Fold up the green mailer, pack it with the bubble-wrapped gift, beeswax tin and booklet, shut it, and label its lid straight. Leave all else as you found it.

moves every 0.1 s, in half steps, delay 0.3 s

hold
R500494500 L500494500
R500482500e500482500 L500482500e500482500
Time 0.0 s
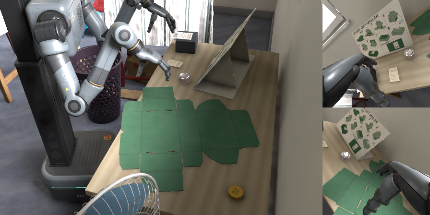C540 R489688525500600500600500502096t517487622i529606624m506607625r482607621e412709503 L495686618500600500400500499096t517513622i529394623m506393625r482393621e423709637

R500472500e497470500 L500472500e497470500
R499474501e494470500 L500472500e496472501
R499486501e497484500 L497486500e499486501
R500496500
hold
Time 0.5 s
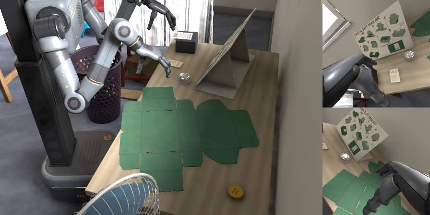C540 R489683525500600500600500502096t517487622i529606624m506607625r482607621e412705503 L495681618500600500400500499096t517513622i529394623m506393625r482393621e424706637

hold
hold
hold
B500500503
B500500509
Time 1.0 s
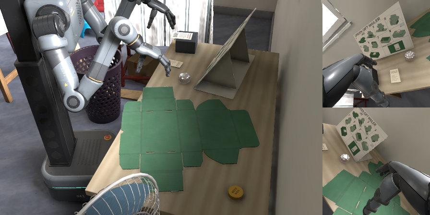C540 R489682525500600500600500502096t517487622i529606624m506607625r482607621e412703503 L495680618500600500400500499096t517513622i529394623m506393625r482393621e423704637

B501500518
L501500501 B501500527
L501500504 B501500535
R500500503 B501500541
R500500503 B501500548
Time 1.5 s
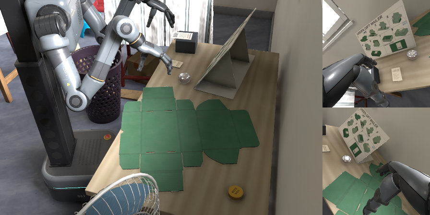C540 R490682527500600501600500505096t517487622i529606624m506607625r482607621e414703504 L495680620500600500400500496096t517513622i529394623m506393625r482393621e422704639

B501500553
B502500559
L499500501 B502500564
B502500570
R500498503 L499500501 B502500574
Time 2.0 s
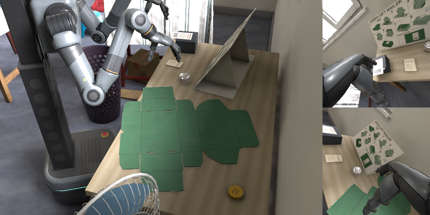C540 R500682551500600500597500523096t517487622i529606624m506607625r482607621e428703512 L487680644500600500403500478096t517513622i529394623m506393625r482393621e414704647

B502500577
B503500579
B503500581
B502500583
B502500583
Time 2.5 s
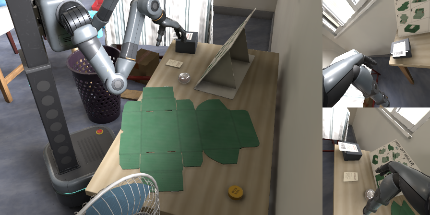C540 R506682588500600500587500549096t517487622i529606624m506607625r482607621e447703530 L468680674500600500412500452096t517513622i529394623m506393625r482393621e398704656

B503500582
B503500581
B502500579
B502500576
B502500572
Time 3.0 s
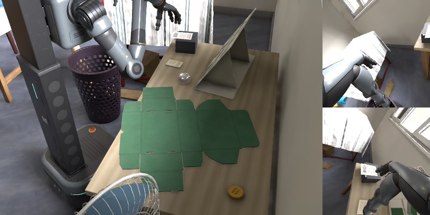C540 R501682631500600500568500574096t517487622i529606624m506607625r482607621e463703557 L438680700500600500432500427096t517513622i529394623m506393625r482393621e377704661

B502500568
B502500563
R501500499 B502500557
B502500551
B501500544
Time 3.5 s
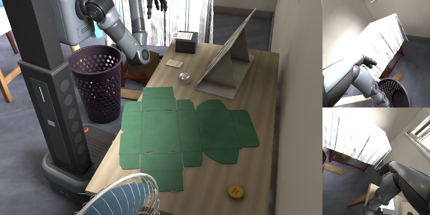C540 R485682665500600500545500589096t517487622i529606624m506607625r482607621e469703584 L406680714500600500454500411096t517513622i529394623m506393625r482393621e357704660

R500500497 B501500537
L501500499 B501500530
R501500499 B501500523
L503500500 B500500515
R501500499 B500500507
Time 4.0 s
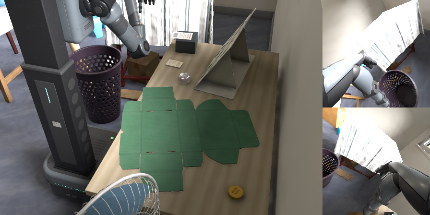C540 R471682684500600500529500596096t517487622i529606623m506607625r482607621e469703603 L384680718500600500471500404096t517513622i529394623m506393625r482393621e344704656

L501498499 B497500501
B490500500
B481500500
B472500500
B463500501
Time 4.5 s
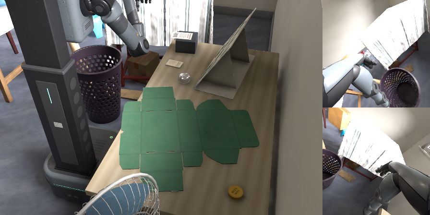C540 R467683687500600500525500597096t517487622i529606623m506607625r482607621e468703607 L379680718500600500474500403096t517513622i529394623m506393625r482393621e341704654

B456500502
B449500502
B444500503
B439500503
B435500504
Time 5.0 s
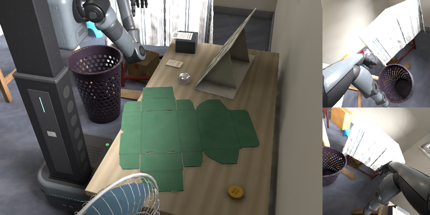C540 R462682669500600500524500597096t517487622i529606623m506607625r482607621e464703591 L374680700500600500475500403096t517513622i529394623m506393625r482393621e337704638

B433500504
B432500504
B432500504
B434500504
B436500504
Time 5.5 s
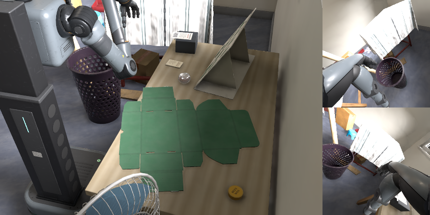C540 R452682635500600500523500597096t517487622i529606623m506607625r482607621e455703559 L364680665500600500476500403096t517513622i529394623m506393625r482393621e328704604

B440500503
B445500503
B451500503
B458500502
B466500502
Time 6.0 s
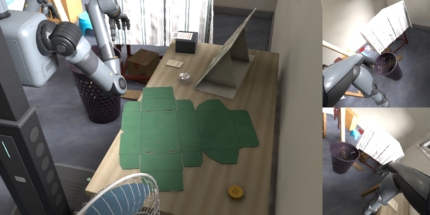C540 R444682605500600500522500598096t517487622i529606623m506607625r482607621e447703525 L355680634500600500477500403096t517513622i529394623m506393625r482393621e319704569

B474500501
B483500501
B492500500
B498500497
B500500491
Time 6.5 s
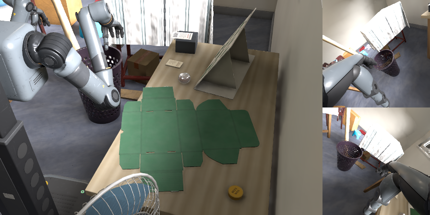C540 R438682583500600500521500598096t517487622i529606623m506607625r482607621e442703504 L349680611500600501478501402096t517513622i529394623m506393625r482393621e313704547

B501500482
B500500473
R503500497 L503498497 B500500466
R503500497 B500500460
R501500499 L503500500 B500500453
